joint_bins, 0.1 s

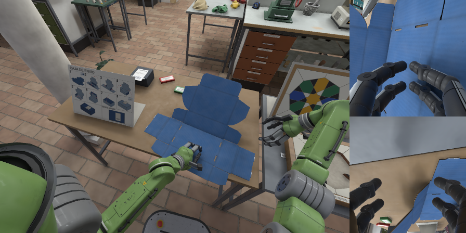R joints 27 13 56 40 93 -148 -120, 563 -311 90, 13 48 -87, -97 26 0, 80, tips 18 -48 147, 18 48 146, -18 48 147, -18 -48 146. L joints -30 -68 73 86 14 -44 28, 430 -11 31, 69 -43 -58, -65 0 -76, 3, tips 18 9 146, 18 -9 147, -18 -9 147, -18 10 147. Torso joints 646. Base. Camera 104 16 686, 60 14 -79, 22 -97 0

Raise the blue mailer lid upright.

128 141 111 126 126 141 117 161 128 128 128 128 128 128 128 128 128 128 128 128 126 129 131 127 122 124 139 6 128 128 128 128 128 128 128 128 128 128 128 128 128 128 128 128
